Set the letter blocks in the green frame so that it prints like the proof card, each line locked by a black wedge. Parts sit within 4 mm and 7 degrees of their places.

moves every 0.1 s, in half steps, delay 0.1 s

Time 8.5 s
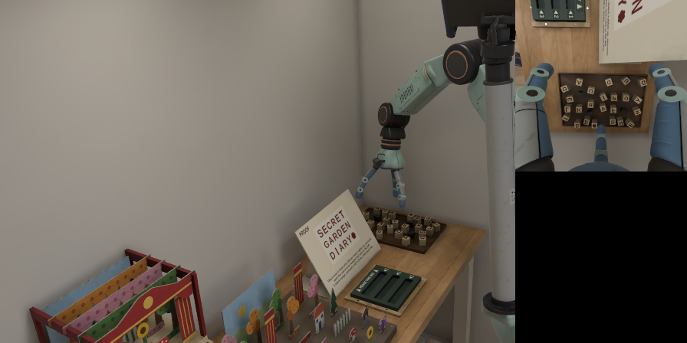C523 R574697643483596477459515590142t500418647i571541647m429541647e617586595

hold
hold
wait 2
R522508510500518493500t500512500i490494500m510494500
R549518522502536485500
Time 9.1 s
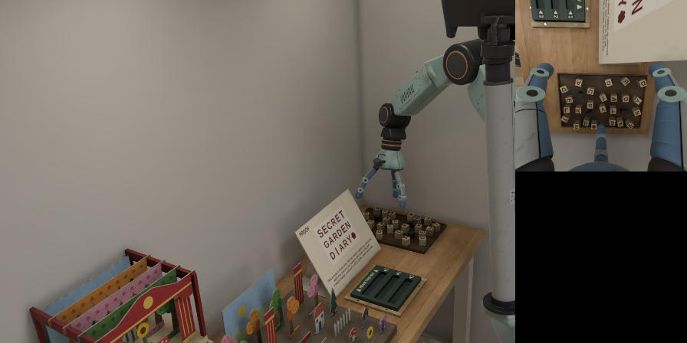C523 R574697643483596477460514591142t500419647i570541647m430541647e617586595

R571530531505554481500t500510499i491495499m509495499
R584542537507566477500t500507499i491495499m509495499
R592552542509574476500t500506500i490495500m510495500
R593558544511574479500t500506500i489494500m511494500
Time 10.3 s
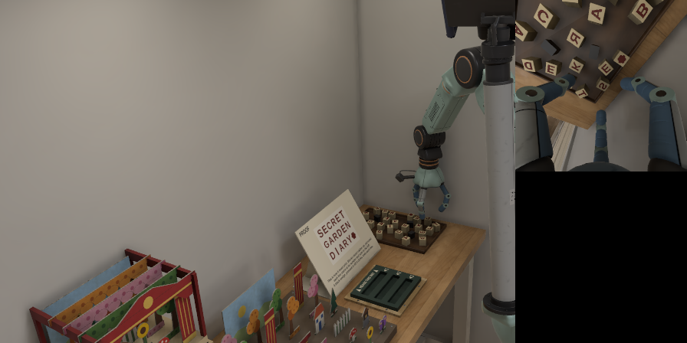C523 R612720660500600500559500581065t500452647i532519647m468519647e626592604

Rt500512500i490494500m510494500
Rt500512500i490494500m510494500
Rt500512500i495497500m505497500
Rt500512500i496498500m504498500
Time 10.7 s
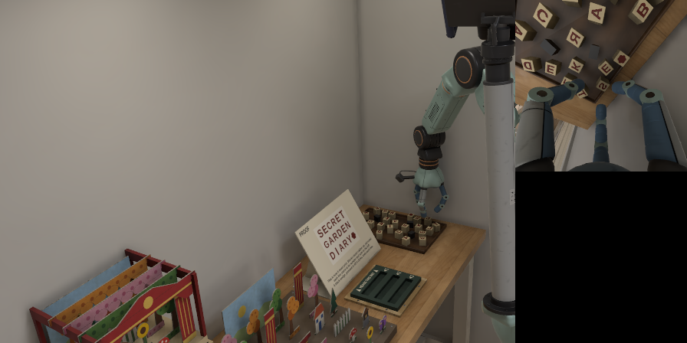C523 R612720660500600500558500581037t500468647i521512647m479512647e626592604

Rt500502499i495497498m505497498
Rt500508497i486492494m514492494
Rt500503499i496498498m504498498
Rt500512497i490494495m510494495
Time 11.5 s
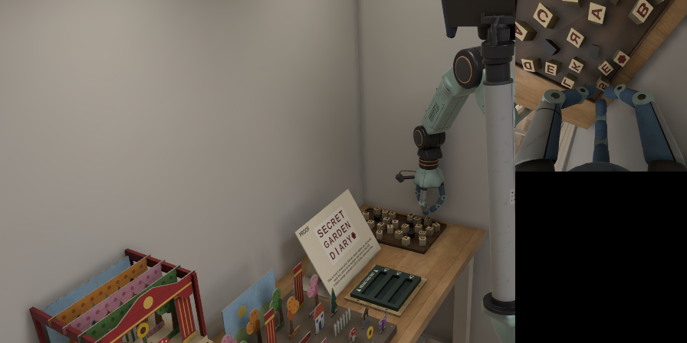C523 R612720660500600500558500581016t500481645i513507645m487507645e626592604

hold
hold
hold
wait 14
R501518502500502500500
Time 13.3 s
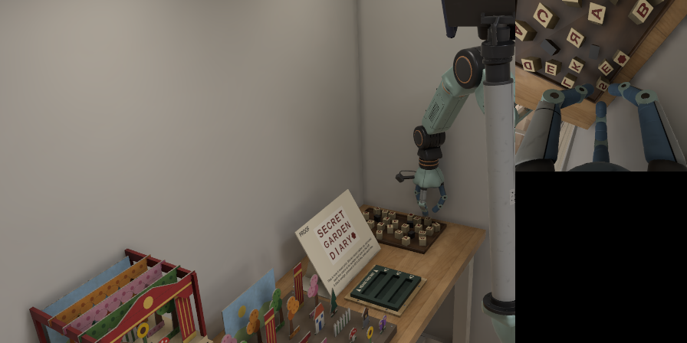C523 R612720660500600500558500581026t500479646i518511646m482510646e626592604

R501534502500504500500
R498538501
R498532501
R500524500
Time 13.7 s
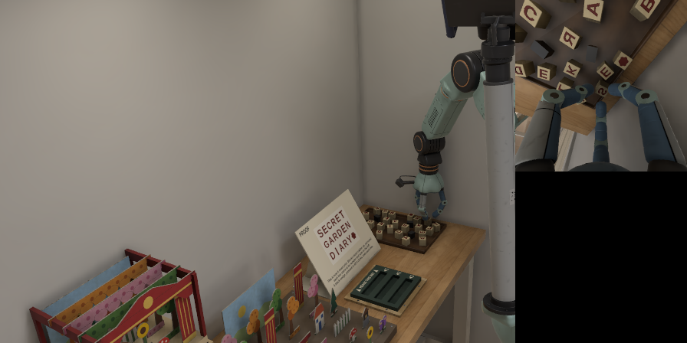C523 R611726660500600499560500580026t500479646i518511646m482510646e625596608

R502518499
hold
R500502500
Rt500505500i495497500m505497500
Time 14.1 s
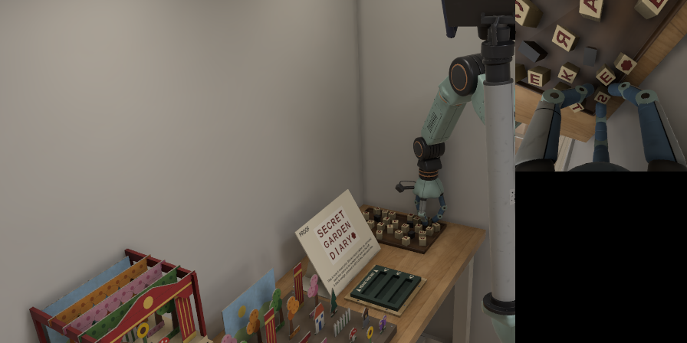C523 R612729660500600500560500580026t500479646i518510646m482510646e625597609

Rt500501500i498499500m502499500
Rt500504499i494497498m506497498
Rt500503498i495497497m505497497
Rt500504499i494497498m506497498
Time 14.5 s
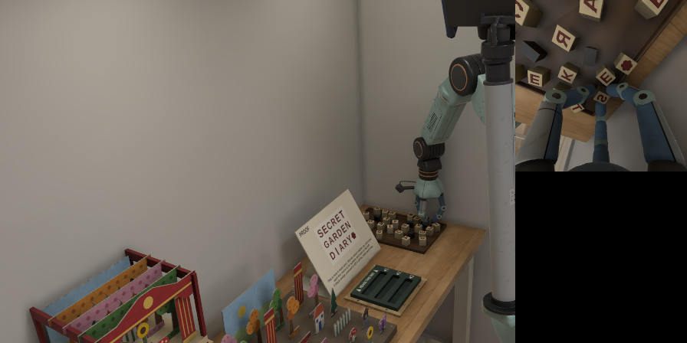C523 R612729660500600500560500580019t500483645i515508646m485508646e625598609

Ri495498498m505498498
hold
hold
R500490500
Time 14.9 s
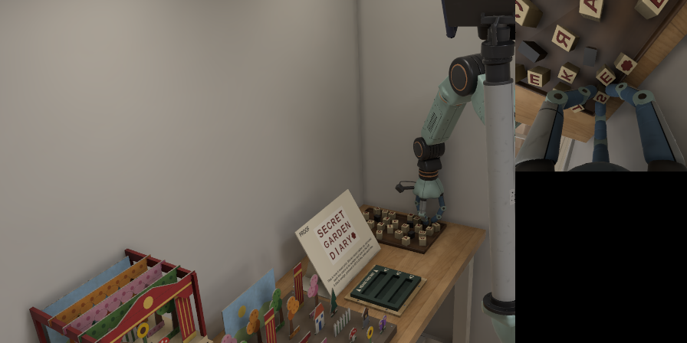C523 R612729660500600500560500580018t500484646i515508646m485508646e625598609

R500478500
R500466500
R498462497
R485472479500488500500
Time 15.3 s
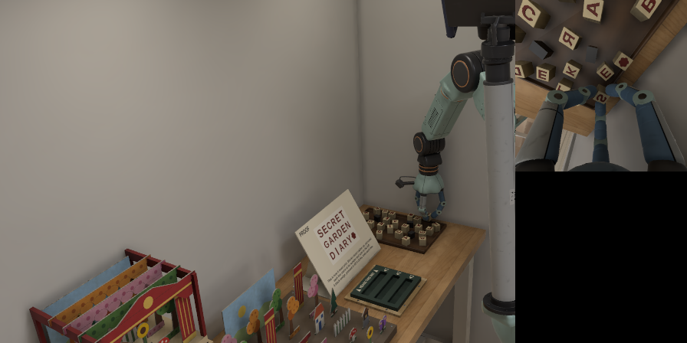C523 R611723660500600500560500580018t500484646i515508646m485508646e625593606

R469486458500472500500
R452490438500458500500
R439490420500448500500m505499498
R433490410500442500500
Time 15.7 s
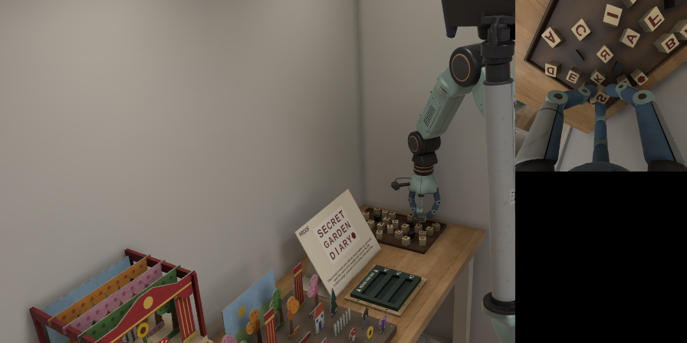C523 R602720647500600500534500594018t500484646i515508646m485508646e621588599

R430492405500438500500
R430494405500438500500
R428496403500438500500
R428500403500438500500
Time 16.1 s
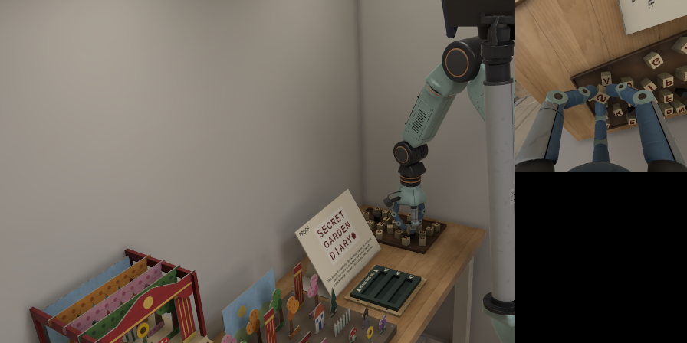C523 R586718627500600501488499599018t500484646i515508646m485508646e613582588

R428504403497436499500
R428506403497436499500
R430508405498438501500
R435510413498444501500
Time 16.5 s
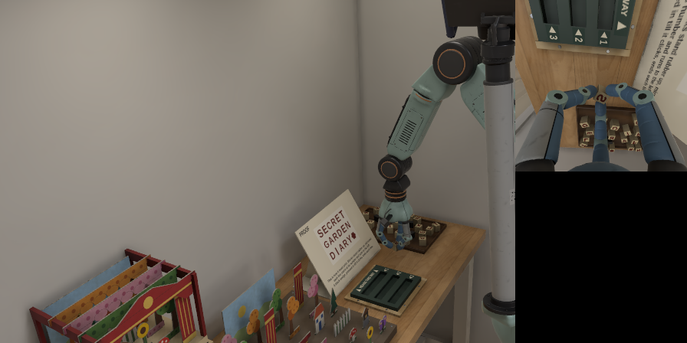C523 R571720606501600501443499582018t500484646i515508646m485508646e604581579

R443510423500450500500t500502499
R457506442500462500500
R472504463498476501500i494499498
R487504482498488501500
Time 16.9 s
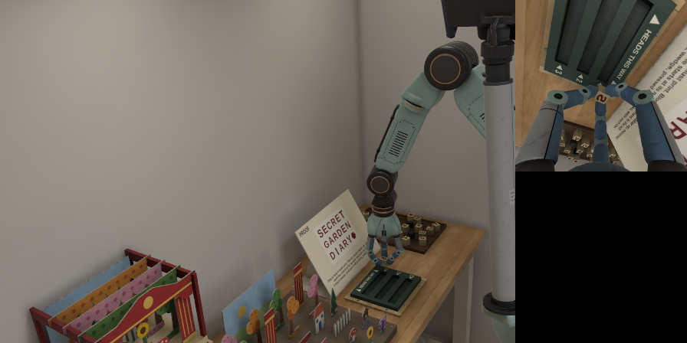C523 R561721593501600502422500563017t500484646i515508646m485508646e597582574

R494502494
hold
R500500500498500501500
hold
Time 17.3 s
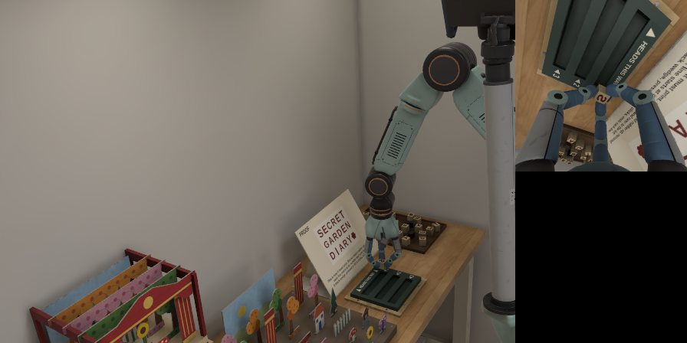C523 R560721592500600501421500561017t500484645i515508646m485508646e597582573

hold
hold
R499500494498498501500
R498504489498498504500m506499498
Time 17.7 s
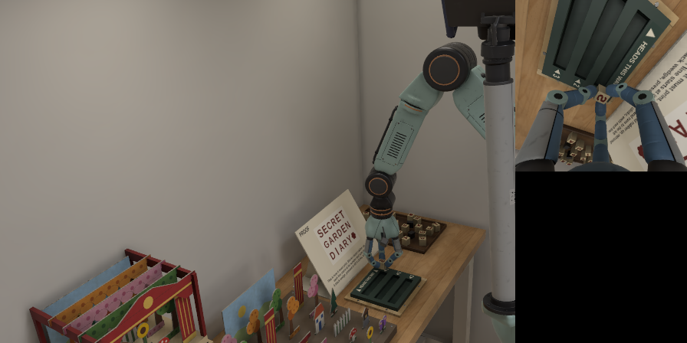C523 R560721592500600500421500561017t500484645i515508646m485508646e597582573

R500508493
R502514496
R500516500
R500514500
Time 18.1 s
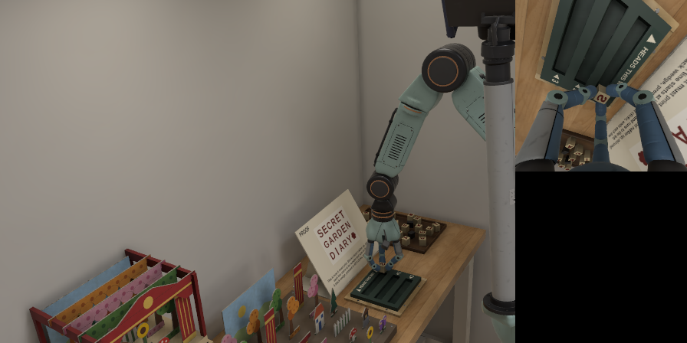C523 R560724591498600500420499561017t500484645i515508646m485508646e596583574

R500512500
R500512500
R500510500
R501510502
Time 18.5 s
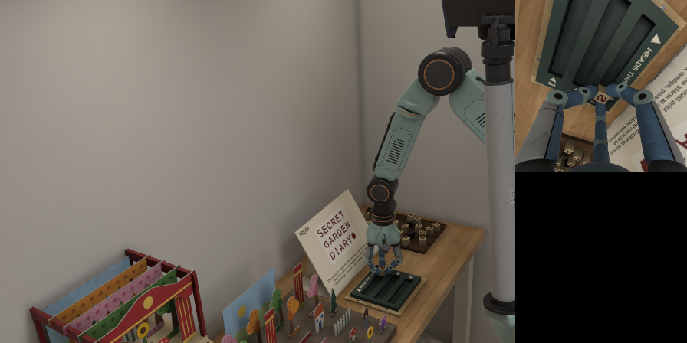C523 R560726591498600500420499561017t500484645i515508646m485508646e594585575

R502508503
R502504503
hold
hold
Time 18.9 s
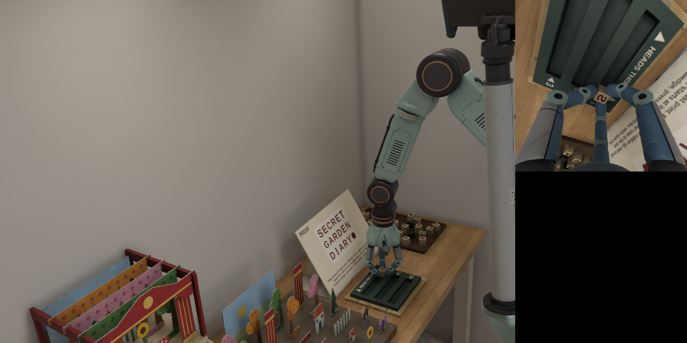C523 R560727591498600500420499561017t500484645i515508646m485508646e594586576

Rt500501499i496499498m504499498
Rt500501500i498500500m501500500
Rt500499500i501501500m499501500
Rt500497500i503502500m497502500
Rt500496500i503502500m497502500
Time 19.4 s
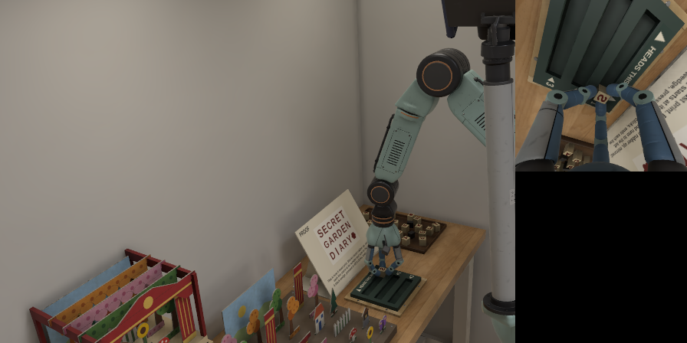C523 R560727591498600500420499561019t500484646i516509647m484509646e594586576

hold
Rm498501500
hold
R500498500
R500482500
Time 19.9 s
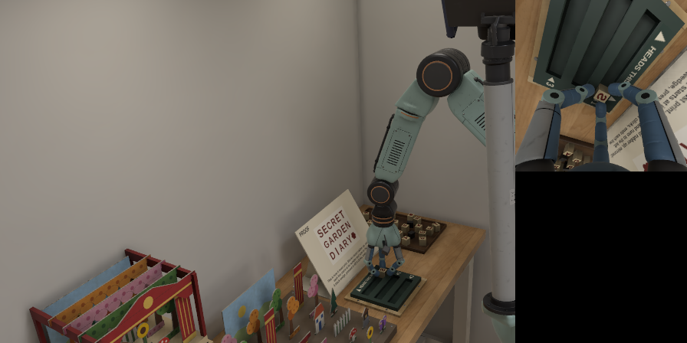C523 R560727591498600500420499561026t500480646i518510646m481510646e594585576

R502466503500498500500
R514470522500486500500t500499501
R526484545500474500500m500500501
R536490574502458499500t500498501
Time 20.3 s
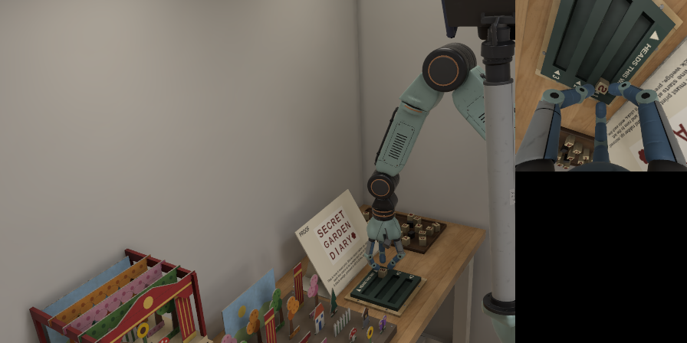C523 R562722594498600500416499555026t500479646i519510646m481510646e599582576

R543488593502444499500
R544486605502434499500
R538488615502424499500
R523494622502414499500
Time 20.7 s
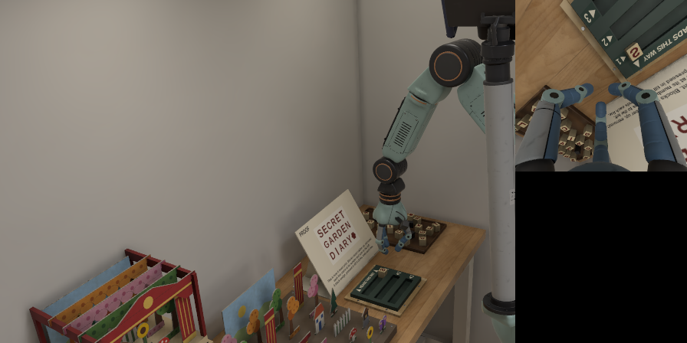C523 R571719615499600500401499515027t500478647i519510646m481511647e606583585

R507498622502410499500
R490502610503412498500
R478506594503420498500
R474506565502440499500
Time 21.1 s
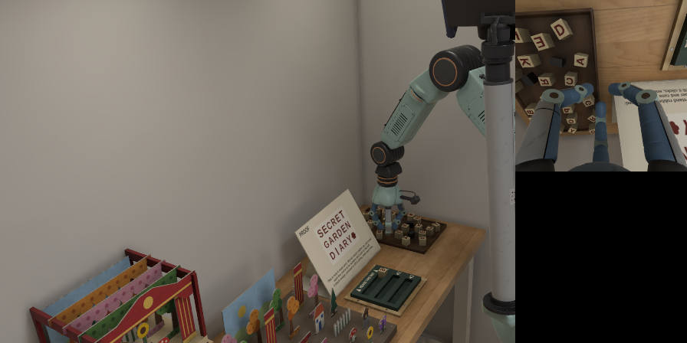C523 R572719639500600499412499452027t500478647i519510646m481510647e606592595

R479504539502462499500
R488502519503480501500
hold
hold
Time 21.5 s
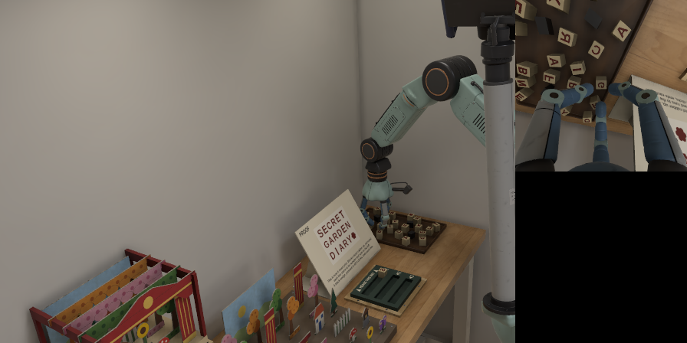C523 R569720647500600500427500432027t500478647i519510646m481510647e605596598

R500500500500500500500
hold
hold
hold
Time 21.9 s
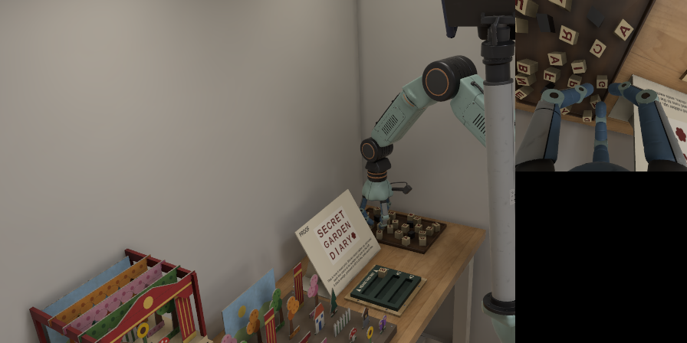C523 R569720647500600500427500432027t500478647i519510646m481510647e605596598

R499516498500502500500
R498530497
R496534498500502500500
R497530499
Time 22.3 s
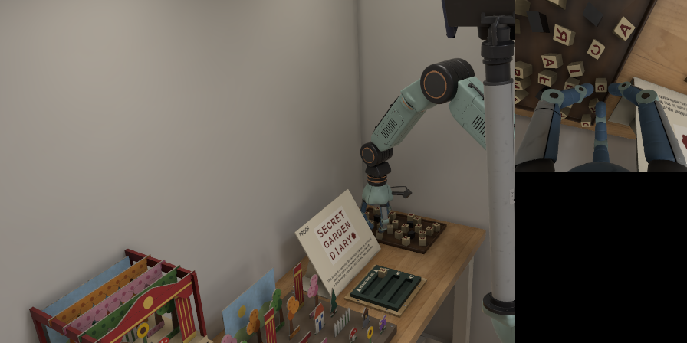C523 R568725647500600500426500433027t500478647i519510646m481510647e603598599

R500524500
R500516500
R500508500
hold
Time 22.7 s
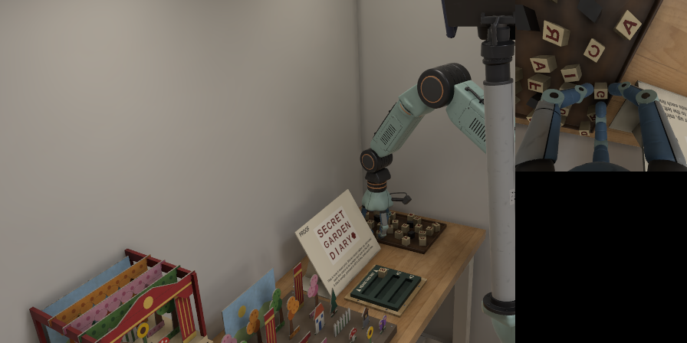C523 R568729647500600500426500433027t500478647i519510646m481510647e602601600

hold
Rt500505500i496498500m505497500
hold
Rt500505500i496498500m505497500
Rt500500499i500500499m505497500
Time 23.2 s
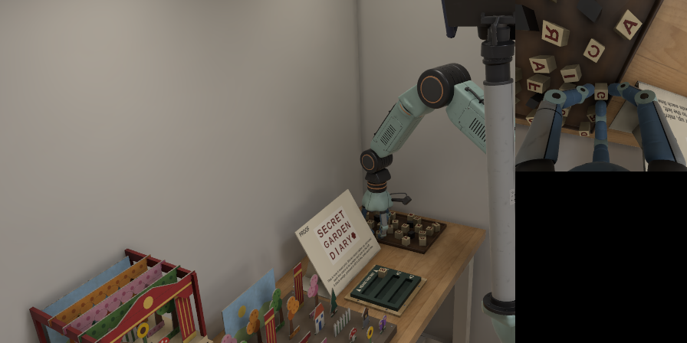C523 R568729647500600500426500433021t500481647i517510647m485508647e602601600

Rt500499499i500500499m505497499
R500502500t500503499i497497499m503499499
Rt500507498i493495497m505498497
Ri494496498m503499498
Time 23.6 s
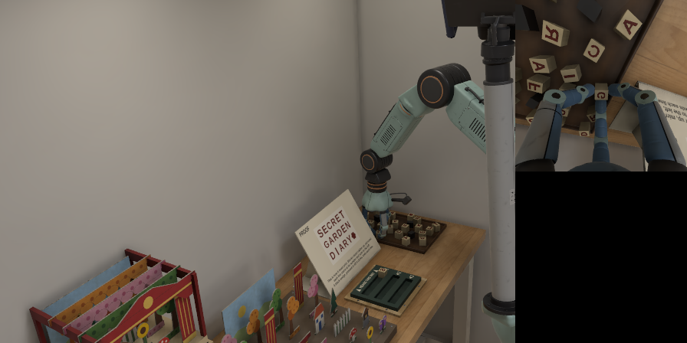C523 R568729647500600500426500433018t500481647i517510647m489506647e602601600

Rt500505499
Rt500504499
Rm502498498
hold
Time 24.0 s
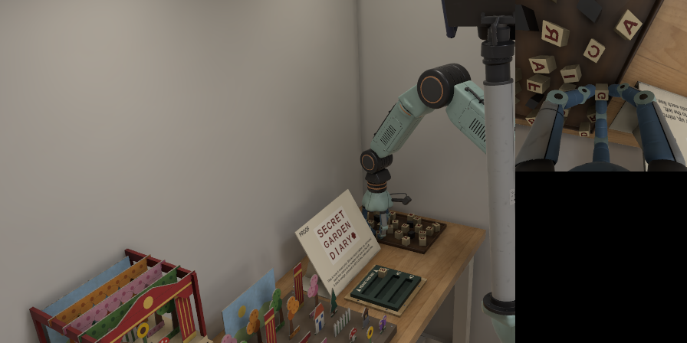C523 R568729647500600500426500433017t500483647i516510647m489507646e602601600

hold
R500490500
R500478500
R500466500
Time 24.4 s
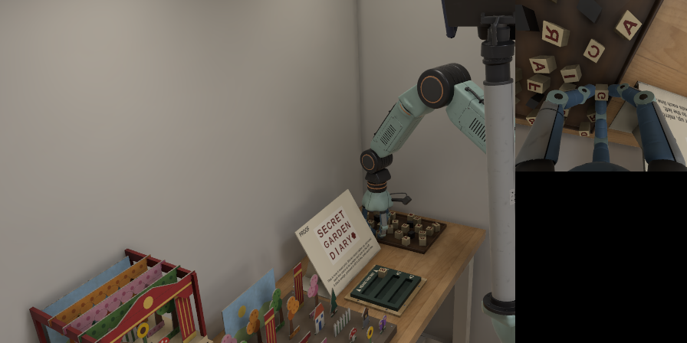C523 R568727647500600500426500433017t500482647i516511647m489506646e603599600

R503460498
R520470487
R539482471500498500500
R547486447500488500500
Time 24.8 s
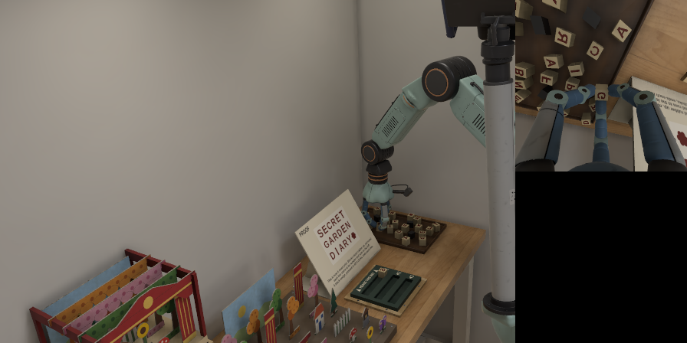C523 R571721645500600500426500432017t500482647i516511647m489506645e606593596

R544488423502472499500
R530490404502444499500
R511496397499420498500
R493500389499414498500
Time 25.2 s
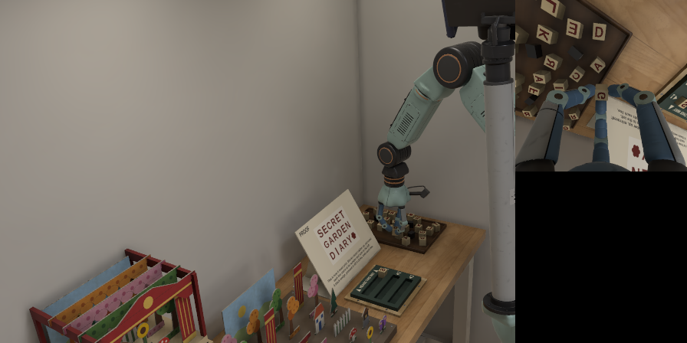C523 R579718627500600501450501413017t500482647i516511647m489506645e609583587

R482504387499418498500t500505497i495495497
R471508384499426498500i494495497m503498499
R465510390499434498500
R463508398500442500500t500505498
